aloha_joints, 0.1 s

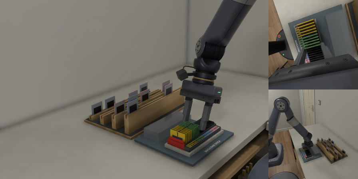R joints 10 42 104 26 43 -128, 431 5 60, -4 31 -95, 99 14 1, 49. Torso joints 540. Base. Camera -107 641 458, 75 -58 -33, -62 -78 -3
[0.168, 0.725, 1.817, 0.455, 0.745, -2.236, 0.45, 0.540, 0.000, 0.000, 0.000]

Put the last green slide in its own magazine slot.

[0.167, 0.727, 1.814, 0.455, 0.746, -2.234, 0.59, 0.540, 0.000, 0.000, 0.000]
